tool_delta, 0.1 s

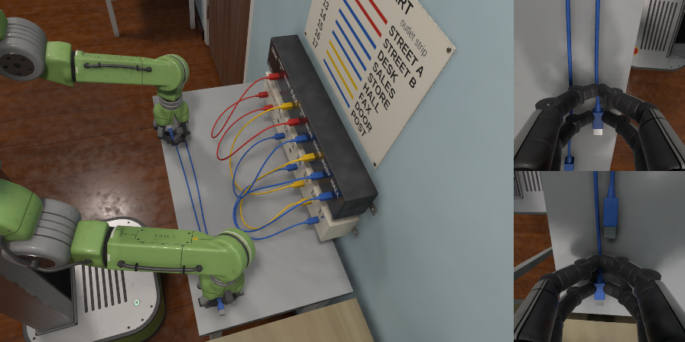R -4 910 237, -7 100 -2, 95 7 31, 0, tips 18 -4 147, 18 5 146, -18 11 145, -18 -12 145. L -162 910 687, -6 100 -2, -94 -6 -35, 0, tips 18 3 147, 18 -7 146, -18 -13 146, -18 10 146. Base. Camera 925, 8 84 54, 100 -10 0

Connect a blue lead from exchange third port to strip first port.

R501500488504500499500t500532477i500457465m500459471r500541472 L501500487496500501501t500467476i500542467m500543470r500458469 B500500500
